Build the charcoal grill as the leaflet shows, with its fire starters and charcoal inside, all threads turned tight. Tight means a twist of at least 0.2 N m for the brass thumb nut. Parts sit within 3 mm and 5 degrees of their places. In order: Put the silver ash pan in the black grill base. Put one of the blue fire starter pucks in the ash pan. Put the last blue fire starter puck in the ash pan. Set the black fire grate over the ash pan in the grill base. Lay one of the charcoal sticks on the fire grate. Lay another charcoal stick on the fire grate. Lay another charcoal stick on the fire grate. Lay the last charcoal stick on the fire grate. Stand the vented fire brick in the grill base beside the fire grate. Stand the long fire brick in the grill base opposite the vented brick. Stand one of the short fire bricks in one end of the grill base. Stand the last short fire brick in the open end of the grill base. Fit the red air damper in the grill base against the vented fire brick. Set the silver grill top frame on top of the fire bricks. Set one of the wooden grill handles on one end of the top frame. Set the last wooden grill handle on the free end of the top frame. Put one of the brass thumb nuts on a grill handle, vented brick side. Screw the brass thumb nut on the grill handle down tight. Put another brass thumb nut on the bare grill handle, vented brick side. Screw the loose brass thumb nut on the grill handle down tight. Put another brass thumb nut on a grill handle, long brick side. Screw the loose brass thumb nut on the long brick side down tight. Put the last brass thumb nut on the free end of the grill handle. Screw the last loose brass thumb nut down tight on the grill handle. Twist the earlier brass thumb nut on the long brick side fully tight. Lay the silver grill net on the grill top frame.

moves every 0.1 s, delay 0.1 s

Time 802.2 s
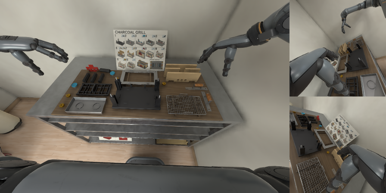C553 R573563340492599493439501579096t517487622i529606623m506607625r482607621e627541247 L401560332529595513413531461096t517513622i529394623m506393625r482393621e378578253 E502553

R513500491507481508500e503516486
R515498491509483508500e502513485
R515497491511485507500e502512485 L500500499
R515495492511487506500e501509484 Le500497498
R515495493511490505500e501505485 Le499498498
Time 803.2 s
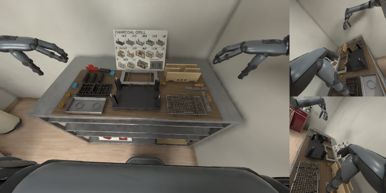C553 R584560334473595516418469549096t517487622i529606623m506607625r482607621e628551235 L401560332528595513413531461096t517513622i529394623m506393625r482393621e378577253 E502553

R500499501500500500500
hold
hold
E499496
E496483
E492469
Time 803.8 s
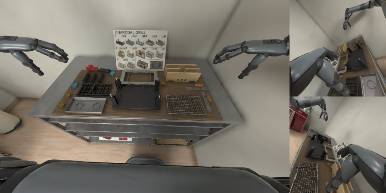C552 R584560335473595516418469549096t517487622i529606623m506607625r482607621e628551235 L401560332528595513414531461096t517513622i529394623m506393625r482393621e378578252 E502552

E492467
hold
hold
hold
hold
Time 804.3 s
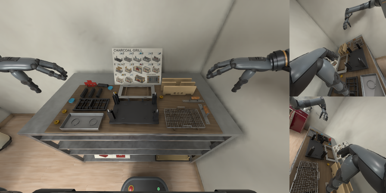C545 R581563335473595515417469546096t517487622i529606623m506607625r482607621e628553237 L398563327528595514415531458096t517513622i529394623m506393625r482393621e378580247 E500545

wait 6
L500499500
R500501499 L500497500
Re500497498 L500494500e500494501
Re500493497 L500491500e500491501
R500500500e500491497 L500489500e500488500
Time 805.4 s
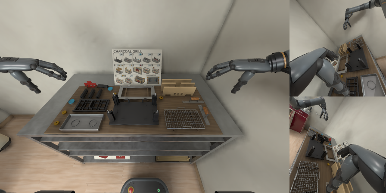C545 R581564335473595515417469546096t517487622i529606623m506607625r482607621e628553236 L398562327528595514415531458096t517513622i529394623m506393625r482393621e378579248 E500545

Re500492497 L500487499e500486500
Re500490497 L500484500e500484500
Re500489496 L500483500e500482500
Re500488496 L500481500e500481500
Re500487496 L500480500e500480501
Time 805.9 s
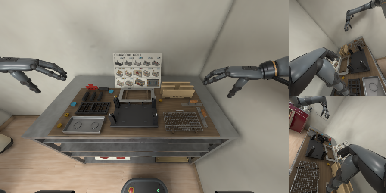C545 R581572335473595515417469546096t517487622i529606623m506607625r482607621e628556235 L398562327528595514415531458096t517513622i529394623m506393625r482393621e378579248 E500545

Re499487496 L500479500e500480501
Re499486496 L500478500e500479501
Re499486496 L500478500e500478500
Re499485496 L500479499e500478500
R500500499e499484497 L500480499e500479499
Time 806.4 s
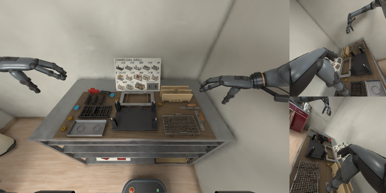C545 R581584335473595515417469546096t517487622i529606623m506607625r482607621e628559233 L398562327528595514415531458096t517513622i529394623m506393625r482393621e378579248 E500545

Re499484497 L500481500e500480500
Re499485498 L500483500e500481500
Re499487499 L500485500e500484500
Re500490499 L500487500e500487500
R500499500e500493499 L500489500e500489501
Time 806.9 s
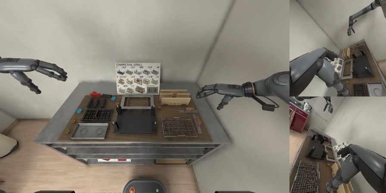C545 R581594335473595515417469546096t517487622i529606623m506607625r482607621e627562232 L398563327528595514415531458096t517513622i529394623m506393625r482393621e378580248 E500545

Re500495499 L500492500e500492501
L500495500e500495501
hold
hold
hold
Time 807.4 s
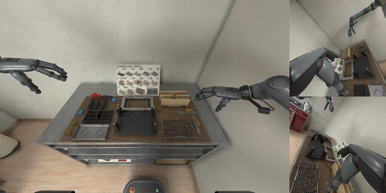C545 R581597335473595515417469546096t517487622i529606623m506607625r482607621e627563232 L398562327528595514415531458096t517513622i529394623m506393625r482393621e378580248 E500545

hold
Lr501511502
Lr504542495
Lr505563468
Lr504552450
Lr501524456
Lr500505478
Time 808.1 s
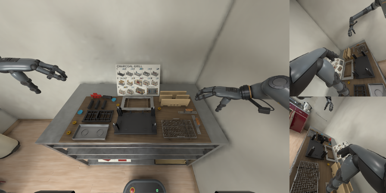C545 R581596335473595515417469546096t517487622i529606623m506607625r482607621e627563232 L398562327528595514415531458096t517513622i529394623m506393625r487459583e378580248 E500545

Lr500501493
Lr500500495
L500494500499498501500r500499496
L501486499498495501500m500501500
L502494498497491502500t500494502i499506501m500506500
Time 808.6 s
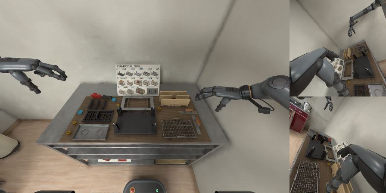C545 R581596335473595515417469546096t517487622i529606623m506607625r482607621e627563232 L398561327527595513415530456096t517513622i529394623m506393625r487460567e377578248 E500545

L503515497496487503500t500489502i499511501m500512500
L503536496495484503500t500488501i499511501m500512500
L503547496495484503500t500488500i499512500m500512500
L503552496495484503500t500490500i499512500m500512500
L503553497495484503500t500488500i499511500m500512500
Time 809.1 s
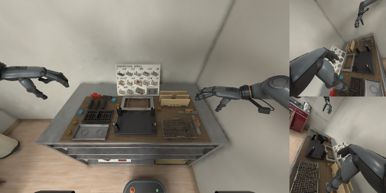C545 R581596335473595515417469546096t517487622i529606623m506607625r482607621e627563232 L400578325518598511430520431069t517497624i527412625m506411625r487460567e380588235 E500545

L503552496495484503500t500487500i499511500m500512500
L504552496494485503500t500489500i499512500m500512500
L504552496494485503500t500490500i499512500m500512500
L504552497495484503500t500491500i499512500m500512500
L503553497495484504500t500491500m500511500
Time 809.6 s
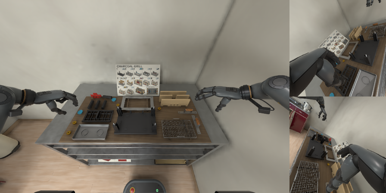C545 R581596335473595515417469546096t517487622i529606623m506607625r482607621e627563232 L401604324511599505450510414037t517482624i526428625m506428625r487460567e386596220 E500545

L503553496495484504500t500490500i499506500m500505500
L504552496495485503500t500500499
L504552496495485503500t501491497i499508498m500506498r500500498
L503551492497484503500t500498500i500502500m500502500r500500499
L503549485501484503500r500500501
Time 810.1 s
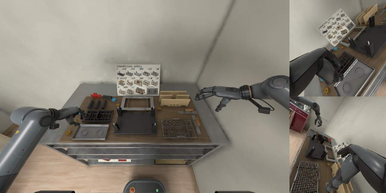C545 R581596335473595515417469546096t517487622i529606623m506607625r482607621e627563232 L402632321505600498477499403016t517471622i525439624m506438624r487460566e394602211 E500545

L503545478506485503500t499500502r500500501
L502540474509486503500t500492498i500504498m500504498r500500499
L501530479511490502500t500499500i500499500m500499500r500499500
L501519489511495501500m500499500r500500501
L500510497508498500500t500503501r500500501
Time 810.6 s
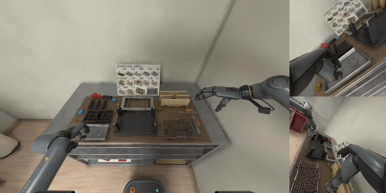C545 R581596335473595515417469546096t517487622i529606623m506607625r482607621e627563232 L404652311501599512501512401012t517467623i525439624m506438624r487459566e413607193 E500545

Li500499500
L499501500501500500500
hold
hold
L500499500
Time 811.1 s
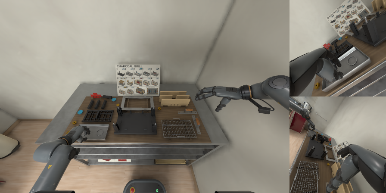C545 R581596335473595515417469546096t517487622i529606623m506607625r482607621e627563232 L404654311500598517501517402016t517470624i525437625m506437624r487460567e415607191 E500545

hold
hold
L499508499499500501500
L498516498499499502500
L498520498
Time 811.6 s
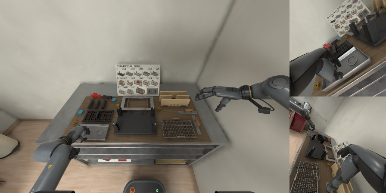C545 R581596335473595515417469546096t517487622i529606623m506607625r482607621e627563232 L403657310499599516502516401016t517470624i525437625m506437624r487460567e416608191 E500545

L499520499
L499516500
L500510500
hold
hold
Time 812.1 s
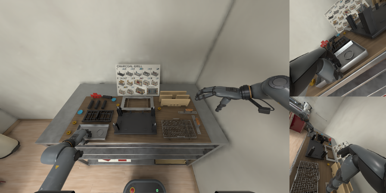C545 R581596335473595515417469546096t517487622i529606623m506607625r482607621e627563232 L403664310498599516502516401016t517470624i525437625m506437624r487460567e418609192 E500545

hold
Lt500494500i500505500m500504500
hold
Li500505500m500504500
Lt500495500i500505500m500504500
Lt500500499i500505500m500504500
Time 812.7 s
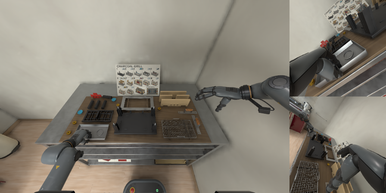C545 R581596335473595515417469546096t517487622i529606623m506607625r482607621e627563232 L403664310498599516502516401006t517465624i524442625m506441624r487460567e418609192 E500545

Lt500501500i499505500m500505500
Lt500501500i500505500m500505500
Li500501500m500499500
Lt501486495i499506497m500504497r500500498
Lt503473489i499512494m500510494r500500497
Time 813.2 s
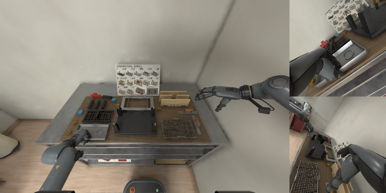C545 R581596335473595515417469546096t517487622i529606623m506607625r482607621e627563232 L403664310498599516502516401002t517465624i524447625m506446624r487460567e418609192 E500545

Lt505466482i499517491m500515491r500500497
Lt505469484m500514492r500500497
Lt505469484i499518491m500515492r500500497
Lr500500497
Lr500500497
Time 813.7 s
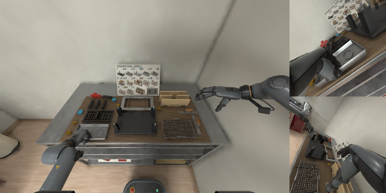C545 R581596335473595515417469546096t517487622i529606623m506607625r482607621e627563232 L403664310498599516502516401000t516460622i524447624m506447623r487460562e418609192 E500545

hold
Lr500499497
L500499499502500500500
L500497499505500500500
L499495498510500500500r500499498
L499492497516500500500
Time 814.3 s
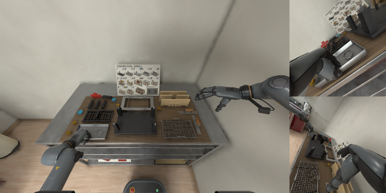C545 R581596335473595515417469546096t517487622i529606623m506607625r482607621e627563232 L403663310498597524502524403000t516460622i524447624m506447624r487458557e419608190 E500545

L500486497515500500500
L500477498510500500500
L500466503t506470485m500516490r500499500
L500459509497501500500
L500453516492501500500
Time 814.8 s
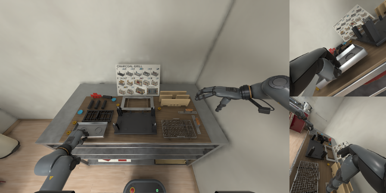C545 R581596335473595515417469546096t517487622i529606623m506607625r482607621e627563232 L402652311498593537501537407000t516460622i524447625m506446624r486457556e419604186 E500545

L500450520489501500500
L500448523487502500500
L500448524486502500500e455498550
L502449526486502500500e457494558
L507451528485501500500
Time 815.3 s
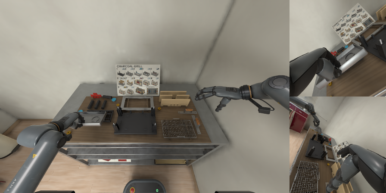C545 R581596335473595515417469546096t517487622i529606623m506607625r482607621e627563232 L403625322499599515499515401000t517460622i524447625m506446624r486457556e397603207 E500545

L517460530485501500500
L530474533485502500500t505471485m500517489
L541486532487502500500
L548493528491501500500
L552496520495501500500
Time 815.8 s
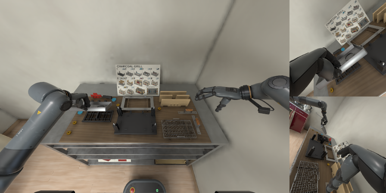C545 R581597335473595515417469546096t517487622i529606623m506607625r482607621e627563232 L417611337500599489496489401000t517460622i524446625m506447624r486457556e386596244 E500545

L555497512
L556497507
L556497505
L556497505502500499500
L556498504
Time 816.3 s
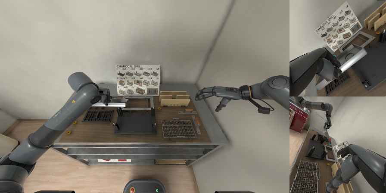C545 R581597335473595515417469546096t517487622i529606623m506607625r482607621e627563232 L449610344500599486496486401000t517460622i524446625m506447624r486457556e395598264 E500545

L556498499504500499500
L555498490509500499500
L550501482513499499500
L542508475516499500500
L530517474519498500500
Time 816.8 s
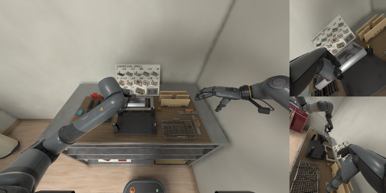C545 R581597335473595515417469546096t517487622i529606623m506607625r482607621e627563232 L474611341500600500497500400000t517460622i524446625m506447624r486457556e405603271 E500545

L516527478520498499500
L506534482519498499500t505472486i498520490m500517488
L501538483519498499500e485507464
L500535485516499499500e488504470
L500527490510500500500e493502480
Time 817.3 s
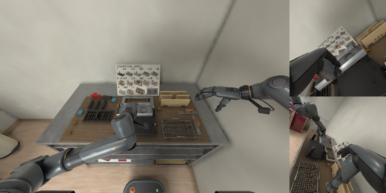C545 R581596335473595515417469546096t517487622i529606623m506607625r482607621e627564232 L481627331499594534501534406000t517460622i524446625m506447624r486457556e400608254 E500545

L500515496505500500500e498501490
L500506499e499500497
L500501500501500500500
hold
hold
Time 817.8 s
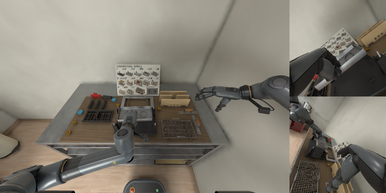C545 R581597335473595515417469546096t517487622i529606623m506607625r482607621e627563232 L481633330499592540501540408000t517460622i524446625m506447623r486457556e399608252 E500545

hold
L500498500
L499498500
L499498500
hold
hold
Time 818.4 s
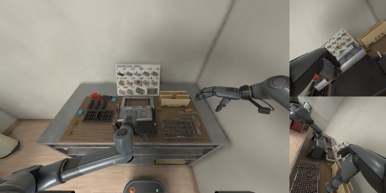C545 R581597335473595515417469546096t517487622i529606623m506607625r482607621e627563232 L481633330499592540501540408000t517460622i524446625m506447623r486457556e399608252 E500545

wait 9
L499504498503502500500
L498511497504505500500
L498523497
L499533499
L500538499501501500500e503504495
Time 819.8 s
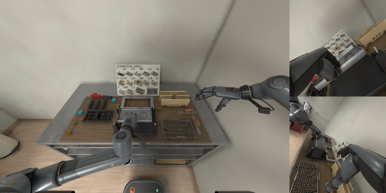C545 R581596335473595515417469546096t517487622i529606623m506607625r482607621e627563232 L480642329501590543497543410000t517460622i524446625m506447623r486457556e398608248 E500545

L501537499e504504497
L500528500t505473487m500518488e504504498
L500518500e504503499
L500508500
hold
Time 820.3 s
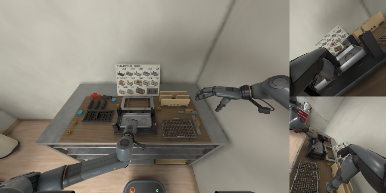C545 R581596335473595515417469546096t517487622i529606623m506607625r482607621e627563232 L480655329501590543496543410000t517460622i524446625m506447623r486457556e399609247 E500545

L500499499
hold
hold
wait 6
L499500500500501501500
L499502500
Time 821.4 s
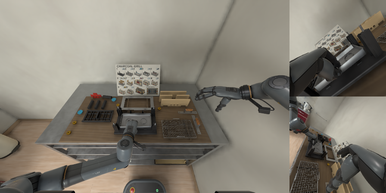C545 R581596335473595515417469546096t517487622i529606623m506607625r482607621e627563232 L480656329501590543496543410000t517460622i524446625m506447623r486457556e399609247 E500545

L500503500
L500503500
L500503500
L500504499
L500504499
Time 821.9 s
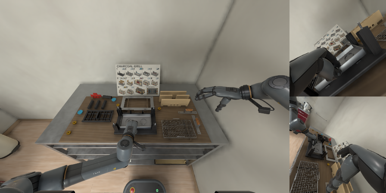C545 R581596335473595515417469546096t517487622i529606623m506607625r482607621e627563232 L480658329501590543495543410000t517460622i524446625m506447623r486457556e399609247 E500545

hold
L500501500
hold
L500499500
hold
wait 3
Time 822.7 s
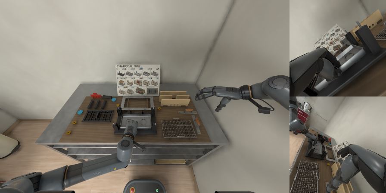C545 R581596335473595515417469546096t517487622i529606623m506607625r482607621e627563232 L480658329501590543495543410000t517460623i524446625m506447623r486457556e399609247 E500545

hold
L499500500t504478491i499517492m500515490
Lt501491498i499507498m500506497
Lt500501500i500499500m500499500
Li500499500m500499500
Lt500502499i500499499m500499499
Li500499499m500499499
Lt500505500i501495500m500496500r500501501
Lt500506501i501493500m500494501r500501505
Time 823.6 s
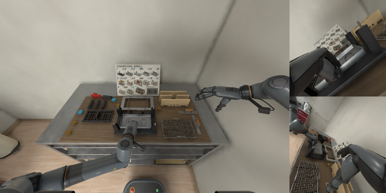C545 R581596335473595515417469546096t517487622i529606623m506607625r482607621e627563232 L480658329501590543495543410004t517464622i524442625m506443623r486457556e399609247 E500545

Li500495500r500503506
Lt500502501i500498500r500502507
L500499500r500501505
L500489500i500501500r500500504
L500476500499500500500
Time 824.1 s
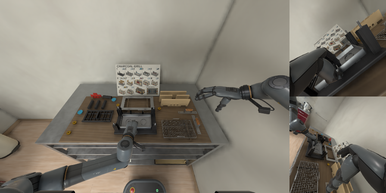C545 R581596335473595515417469546096t517487622i529606623m506607625r482607621e627563232 L480657329501590543495543410014t517468624i525438625m506438625r487460565e399609247 E500545

L500462504495501500500
L499452509490502500500e493488519
L499447513487502500500e494485529
L499447515485503501500t500502500i500497500m500498500e498484534
L497450517483504501500t500508500i501492500m500492500e500482536
